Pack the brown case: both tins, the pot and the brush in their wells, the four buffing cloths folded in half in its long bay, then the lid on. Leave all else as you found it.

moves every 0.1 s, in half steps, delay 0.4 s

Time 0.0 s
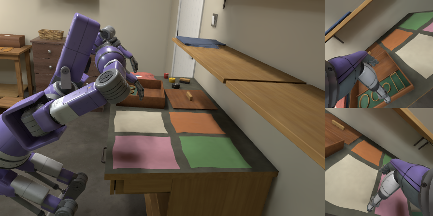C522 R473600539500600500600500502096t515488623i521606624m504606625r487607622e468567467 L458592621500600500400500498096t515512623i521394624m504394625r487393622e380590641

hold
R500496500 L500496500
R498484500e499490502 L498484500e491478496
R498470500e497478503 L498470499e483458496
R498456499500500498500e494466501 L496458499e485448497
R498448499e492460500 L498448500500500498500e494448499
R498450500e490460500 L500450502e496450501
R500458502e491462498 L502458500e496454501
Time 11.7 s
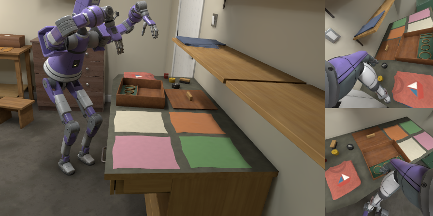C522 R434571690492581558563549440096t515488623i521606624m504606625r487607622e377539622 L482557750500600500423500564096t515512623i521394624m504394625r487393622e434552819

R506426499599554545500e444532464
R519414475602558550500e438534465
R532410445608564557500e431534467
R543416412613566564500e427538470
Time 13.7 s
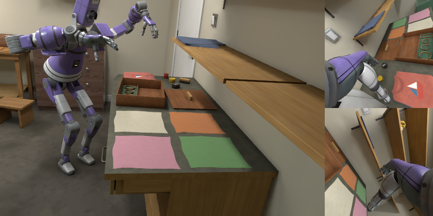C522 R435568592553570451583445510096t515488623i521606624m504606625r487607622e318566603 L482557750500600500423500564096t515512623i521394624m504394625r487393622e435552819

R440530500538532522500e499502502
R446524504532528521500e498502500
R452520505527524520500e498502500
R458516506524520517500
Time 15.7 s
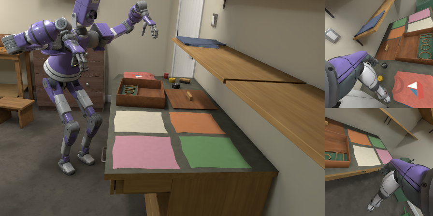C522 R401586591500600500577500436096t515488623i521606624m504606625r487607622e313567604 L482557750500600500423500564096t515512623i522394624m504394625r487402622e435552819

Lr500501493
Lr500500496
L509504494
L520510487500498500500t500499500m500501500r500499498
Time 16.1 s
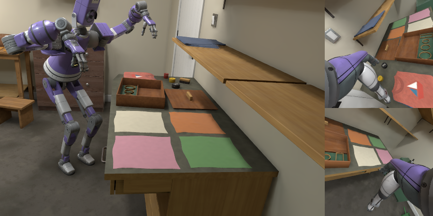C522 R401586591500600500577500436096t515488623i521606624m504606625r487607622e313567604 L482557750500600500423500564096t515512623i524395624m506394625r490460572e435552819

L534520480
L545528471500496500500i500501500m500502500
L555534465500496500500t500499500m500501500
L563540461500494500500t500499501i500502501m500502500
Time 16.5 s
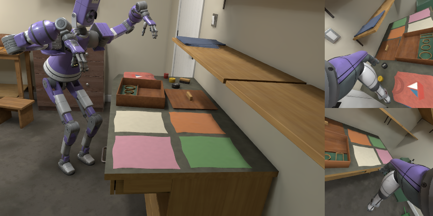C522 R401586591500600500577500436096t515488623i521606624m504606625r487607622e313567604 L484557749500600500423500564096t515512623i524395624m506394625r490460567e435552818

L566548458m500501500
L566550458500496498500t500498501i500502501m500502500
L565554460498496499500
L561554463498494499500t500498501m500502500
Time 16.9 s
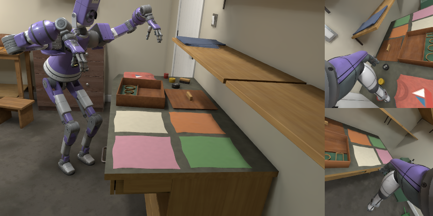C522 R401586591500600500577500436096t515488623i521606624m504606625r487607622e313567604 L494564743499600501421499561096t515511623i524396624m506395625r490460566e440550815

L561558463t500495501
L559560464500496498500t500499500i500499500
L558564466t500498501i499500500m500502500
L556566466t500490502i500505501m500506500r500500498
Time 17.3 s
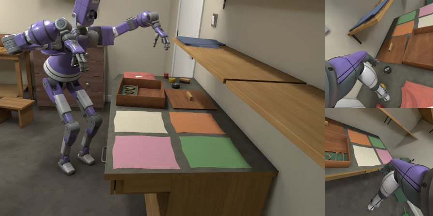C522 R401586591500600500577500436096t515488623i521606624m504606625r487607622e313567604 L506573735499600501419499559096t515509624i524397625m506397625r490460566e445544808

L552568469497498497500t500499500i500502500m500502500r499500500
L550570470t500495501i500501500m500503500r499500500
L549572472t500506498i500497499m500499500r500500501
L547576473t500501500i500501500m500503500
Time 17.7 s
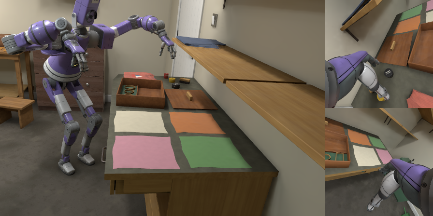C522 R401586591500600500577500436096t515488623i521606624m504606625r487607622e313567604 L519587727499600501418499557093t515507625i524398625m506399625r490460566e452540799

L542576476t500488502i500508502m500509500r501500498
L538578479t500501499i500503500m500501500r500500501
L533572482t500496500i500502500m500503500r500500499
L525560486t500488500i500506500m500506500r500500498
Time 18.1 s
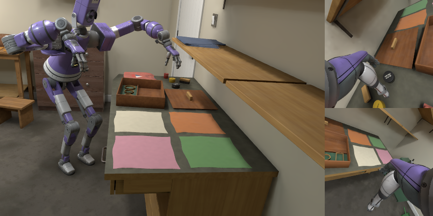C522 R401586591500600500577500436096t515488623i521606624m504606625r487607622e313567604 L531604720500600500417500556087t515503625i523399626m506402625r490460566e459541788

L519546492t500503499i500499499m500497500r500500501
L511528493500500500500
L505514497r500500502
L502504500
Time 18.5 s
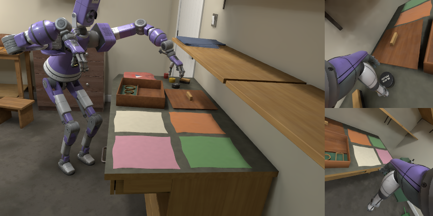C522 R402586591500600500577500436096t515488623i521606624m504606625r487607622e313567604 L538618716500600500417500556080t515500626i523404626m506406625r490460566e466546778

hold
hold
L500504500i500501500m500501500
L500510500t500498500i500502500m500502500
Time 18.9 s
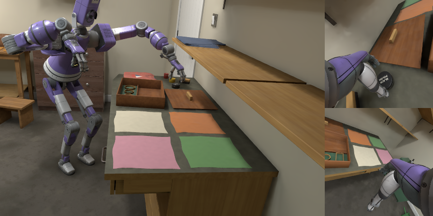C522 R402586591500600500577500436096t515488623i521606624m504606625r487607622e313567604 L540625715500600500417500556083t515501625i524404625m506404625r490460566e468549774

L500516500t500492501i500505501m500505500r500500498
L502520501t500500499i500501500m500501500r500500499
L502526501t500497500i500503500m500502500
L500530500t500502499i500500499m501500500r500500501
L500526500
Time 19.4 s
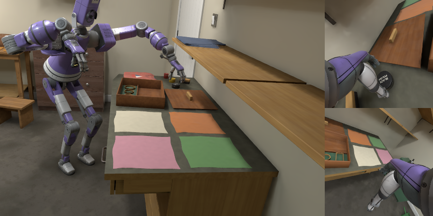C522 R401586591500600500577500436096t515488623i521606624m504606625r487607622e313567604 L540626715500600500417500556083t515502625i523404625m506404625r490460566e469550774

L500522502i500499500
L500514500
L500510500m499500500
hold
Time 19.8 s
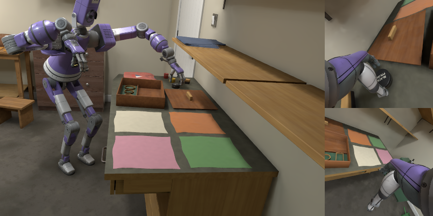C522 R401586591500600500577500436096t515488623i521606624m504606625r487607622e313567604 L541631715500600500417500556077t515499625i523408625m506407625r490460565e469552773

hold
Lt500496500i500503500m500503500
Lt500491500i500509500m500508500
Lt500487500i500512500m500512500
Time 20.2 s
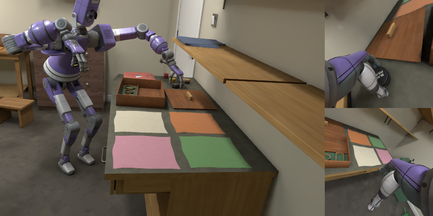C522 R401586591500600500577500436096t515488623i521606624m504606625r487607622e313567604 L541635715500600500417500556078t515500624i524407625m507407625r490460566e470554772

Lt500497500i500501500m500504500
Lt500494500i500502500m500502500r500500499
Lt500488499i500505500m500504499r500500497
Lt501481498i500510499m500509498
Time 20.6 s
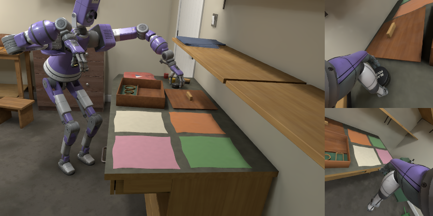C522 R401586591500600500577500436096t515488623i521606624m504606625r487607622e313567604 L541635715500600500417500556067t515494624i523412625m506412625r490460566e470554772

Lr500500497
Lt501483498i499510499m500511498r500500497
Lm500510499
Lr500500497
Lt501482498r500499497
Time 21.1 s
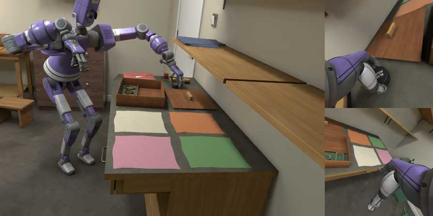C522 R401586591500600500577500436096t515488623i521606624m504606625r487607622e313567604 L541635715500600500417500556056t515487624i524417625m506416625r490460563e470554772

hold
hold
L500488500r500499498
L500474500
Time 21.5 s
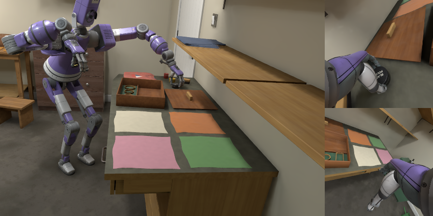C522 R401586591500600500577500436096t515488623i521606624m504606625r487607622e313567604 L541635715500600500417500556055t515488624i524418625m506417625r490460560e470554772

L496456499
L491444496r500499499
L479436490
L467434483e482456510
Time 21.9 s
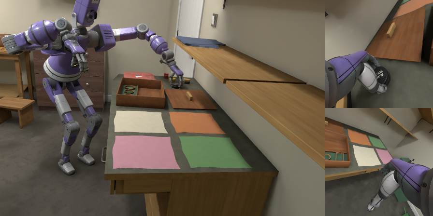C522 R402586591500600500577500436096t515488623i521606624m504606625r487607622e313567604 L541634715500600500417500556055t515488624i524418625m506417625r490458558e470553772

L451442476500502500500e478450509
L439456469500504500500
L433468466500504500500
L430480465500504502500
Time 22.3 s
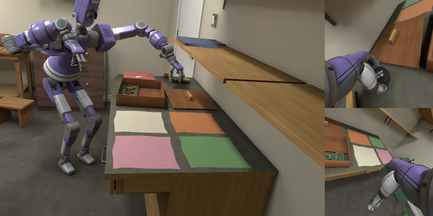C522 R402586591500600500577500436096t515488623i521606624m504606625r487607622e313567604 L539625715500600500417500556055t515488624i524418625m506417625r490457556e468548775

L425488462500506502500
L425494462500506500500
L427498461500506500500
L427500461500504502500
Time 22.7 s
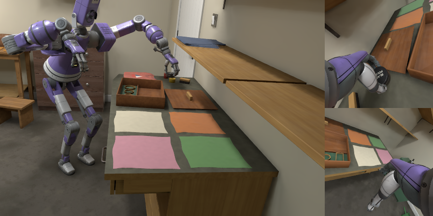C522 R401586591500600500577500436096t515488623i521606624m504606625r487607622e313567604 L527613708501600499418501558055t515488624i524418625m506417625r490457556e463538777

L427500461500504502500e498490490
L425498460500506500500e501498494
L427498460500506500500e501494485
L427500461500506502500e503498479
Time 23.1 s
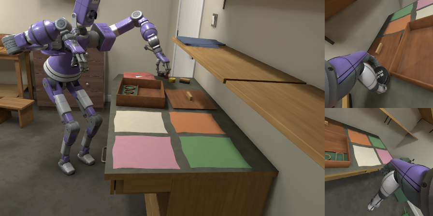C522 R401586591500600500577500436096t515488623i521606624m504606625r487607622e313567604 L511611700501600500421501561055t515488624i524418625m506417625r490457556e459531775

L427500460500506502500e508504482
L427500461e512510481
L429500461500504500500e511506475
L427500461500506500500e512508471
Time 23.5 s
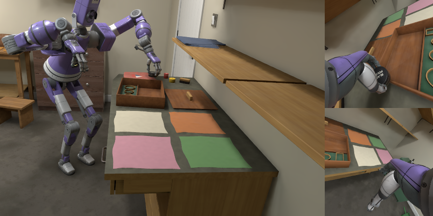C522 R402586591500600500577500436096t515488623i521606624m504606625r487607622e313567604 L495611692501600500423501564055t515488624i524418625m506417625r490457556e459529773

L425504462500506500500e517516467
L430510465e522528464
L439528469499504502500e525538459
L451546474e528548461
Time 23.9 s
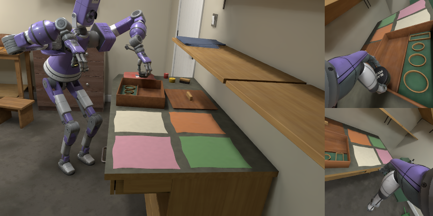C522 R402586591500600500577500436096t515488623i521606624m504606625r487607622e313567604 L479611683500600500425500566055t515488624i524418625m506417625r490457556e461530768

L472554486e526554469
L489554496500502500500e521548483
L500540500
L502524501
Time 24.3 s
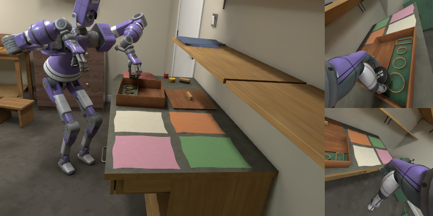C522 R401586591500600500577500436096t515488623i521606624m504606625r487607622e313567604 L464614676500600500427500569055t515488624i524418625m506417625r490457556e465535760

L500512500
hold
L500500500
hold
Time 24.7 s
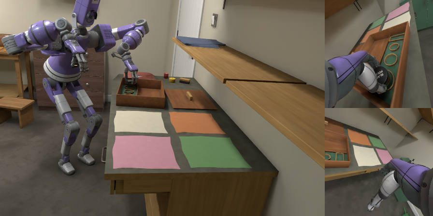C522 R402586591500600500577500436096t515488623i521606624m504606625r487607622e313567604 L461625674500600500428500570055t515488624i524418625m506417625r490457556e470544755

hold
L500500500
L500504500
L500508500
L500508500
L500510500
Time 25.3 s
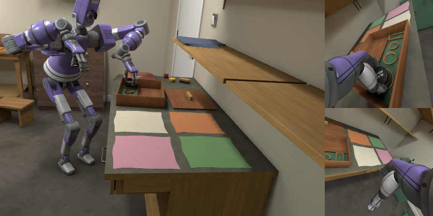C522 R402586591500600500577500436096t515488623i521606624m504606625r487607622e313567604 L461626674500600500428500570055t515488624i524418625m506417625r490457556e470545754

L500510500
L500512500
L500512500e506520501
L500512500e506522501
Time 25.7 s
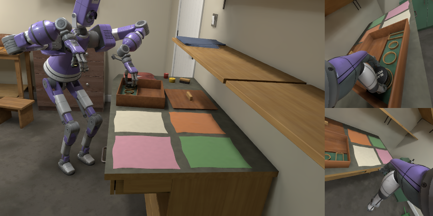C522 R402586591500600500577500436096t515488623i521606624m504606625r487607622e313567604 L461628674500600500428500570055t515488624i524418625m506417625r490457556e470546754

L500508500e504520501
R500500500 L500500500e500500500
hold
L500500500
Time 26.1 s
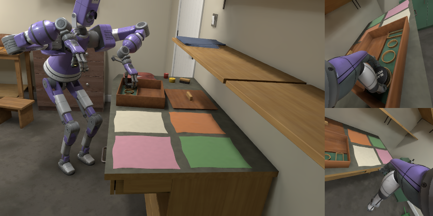C522 R401586591500600500577500436096t515488623i521606624m504606625r487607622e313567604 L461630674500600500428500570055t515488624i524418625m506417625r490457556e471548754

hold
hold
hold
Lt501484498i499507500m500508499
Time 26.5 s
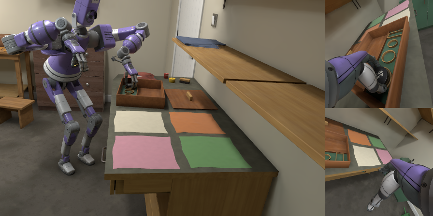C522 R402586591500600500577500436096t515488623i521606624m504606625r487607622e313567604 L461631674500600500428500570055t515488624i524418625m506417625r490457556e471549754

Lt500494500i500503500m500503500
Lt500501500i500499500m500499500
Lt500501500
Lt500501500i500498500m500498500
Lt500502500i500498500m500498500
Lt500505500i500496500m500495500
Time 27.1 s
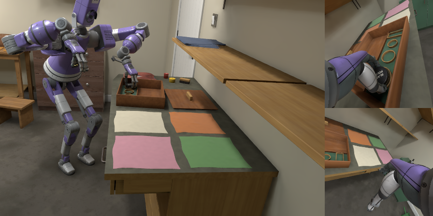C522 R402586591500600500577500436096t515488623i521606624m504606625r487607622e313567604 L461630674500600500428500570056t515488625i524417625m506417625r490457556e471549754

Lt500505500m500494500r500502505
Lm500496500r500501505
Lt500501500i500499500m501500500r500501505
Lm500502500r500501505
Lr500501505
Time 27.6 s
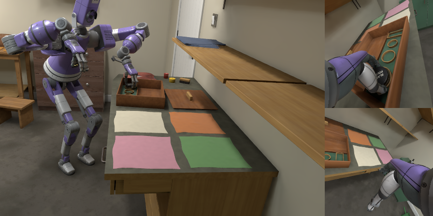C522 R402586591500600500577500436096t515488623i521606624m504606625r487607622e313567604 L461630674500600500428500570062t515492625i524414625m506414625r490457556e471549754

Lr500501504
hold
hold
L500486500
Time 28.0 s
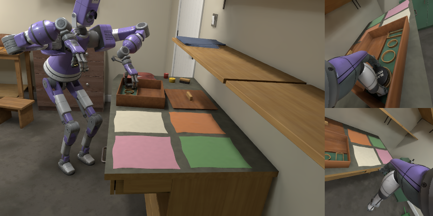C522 R402586591500600500577500436096t515488623i521606624m504606625r487607622e313567604 L461631674500600500428500570068t515495625i524412625m507411625r490459562e471549754

L500470500
L500450500
L505436503t500501500i500499500m500499500
L521436520
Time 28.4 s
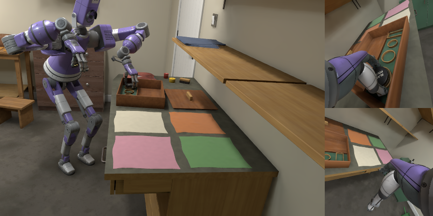C522 R402586591500600500577500436096t515488623i521606624m504606625r487607622e313567604 L461630674500600500428500570068t515495625i524412625m506412625r490460566e471549754

L540444538i500499500
L554464555
L564480563
L567492569e486540590
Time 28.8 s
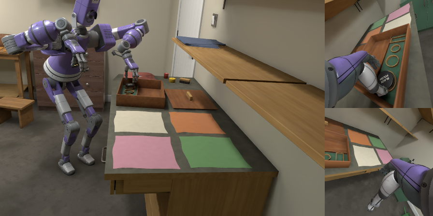C522 R401586591500600500577500436096t515488623i521606624m504606625r487607622e313567604 L462619675500600500428500570068t515495625i524412625m506412625r490460566e469544757

L567498569t500501500i500499500m500499500
L568502570
L567502569
L569502568
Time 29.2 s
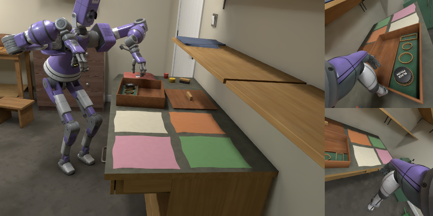C522 R402586591500600500577500436096t515488623i521606624m504606625r487607622e313567604 L474612686500600500428500570069t515495625i524411625m506411625r490460566e466544774

L569502568
L567504569
L567504569
L567504569
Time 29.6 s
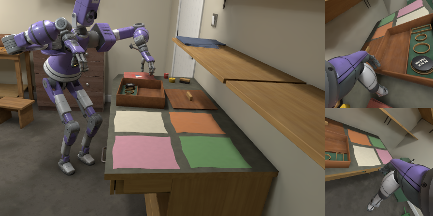C522 R402586591500600500577500436096t515488623i521606624m504606625r487607622e313567604 L488612701500600500428500570071t515496625i524410625m506410625r490460566e462553791

L567504567
L567506569
L565508567
L565508569
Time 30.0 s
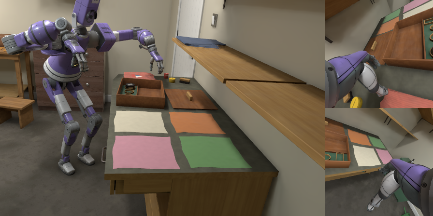C522 R402586591500600500577500436096t515488623i521606624m504606625r487607622e313567604 L503613716500600500428500570071t515496625i524410625m506410625r490460566e457562802

L567510569
L563520566
L557534561
L547542551
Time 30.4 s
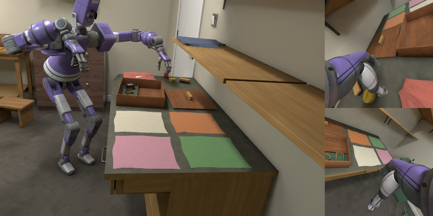C522 R402586591500600500577500436096t515488623i521606624m504606625r487607622e313567604 L517614731499600500428500570071t515496625i524410625m506410625r490460566e454567806

L533542535
L522534524
L514522515
L506510509
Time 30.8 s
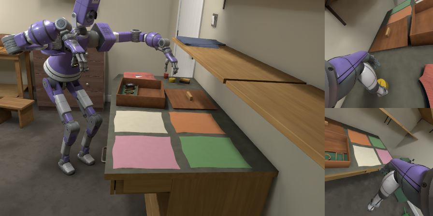C522 R402586591500600500577500436096t515488623i521606624m504606625r487607622e313567604 L530620744499600500428500570071t515496625i524410625m506410625r490460566e454567806

hold
L500500500
hold
hold
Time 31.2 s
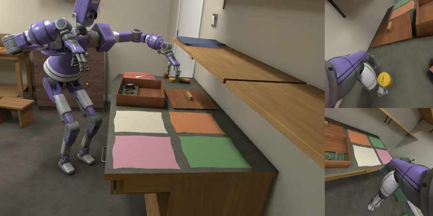C522 R402586591500600500577500436096t515488623i521606624m504606625r487607622e313567604 L535626749500600500428500570071t515496625i524410625m506410625r490460566e456567804

L500504500
L500508500
L500514500
L500518500i500501500
L500522500t500499500m500501500
L498524500t500501500
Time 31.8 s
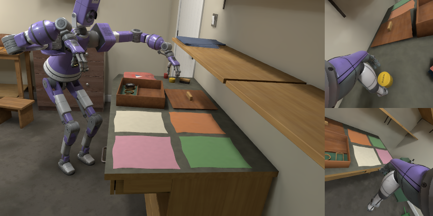C522 R402586591500600500577500436096t515488623i521606624m504606625r487607622e313567604 L535626749500600500428500570071t515496625i524410625m506410625r490460566e456567804

L498522500t500495500i500503500m500503500
L500518500t500499500i500501500m500501500
L500512500
L500508500i500499500
